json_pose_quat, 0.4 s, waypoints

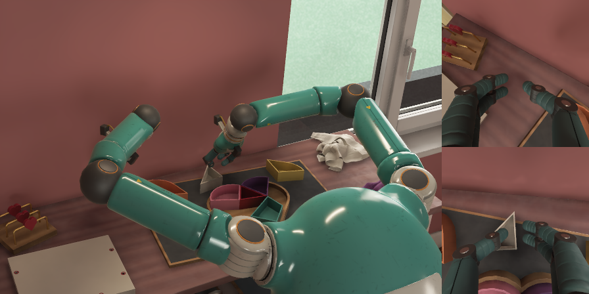R 633 2 81, 50 2 -86, 11 -99 5, 21, tips 0 -20 145, 12 19 146, -12 19 146. L 636 342 123, 38 35 -86, 50 -86 -13, 22, tips 0 20 145, 12 -19 147, -12 -19 147. Base. Camera -900 895 1211, 74 -43 -52, -48 -87 5
{"right": {"position": [0.633, 0.002, 0.081], "rotation": [0.008, 0.963, 0.061, 0.261], "gripper": 0.021, "thumb": [0.000, -0.020, 0.145], "index": [0.012, 0.019, 0.146], "middle": [-0.012, 0.019, 0.146]}, "left": {"position": [0.636, 0.342, 0.123], "rotation": [0.126, -0.935, -0.235, -0.235], "gripper": 0.022, "thumb": [0.000, 0.020, 0.145], "index": [0.012, -0.019, 0.147], "middle": [-0.012, -0.019, 0.147]}, "base": [0.000, 0.000, 0.000]}

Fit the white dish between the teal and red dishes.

{"right": {"position": [0.634, 0.002, 0.069], "rotation": [0.004, 0.964, 0.061, 0.258], "index": [0.012, 0.018, 0.146]}, "left": {"middle": [-0.012, -0.019, 0.146]}}
